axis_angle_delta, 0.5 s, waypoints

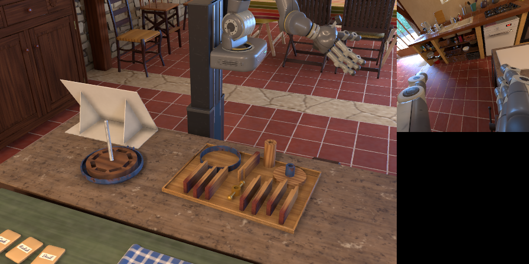R 566 -86 450, 88 25 -41, 10 -93 -36, 152, tips 0 -92 176, 30 90 178, 0 90 178, -30 90 178. Base. Camera 585 -1741 957, -34 81 -49, 93 38 -2

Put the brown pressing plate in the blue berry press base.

position: -0.1 0.0 0.0
base: -14.0 0.0 0.0
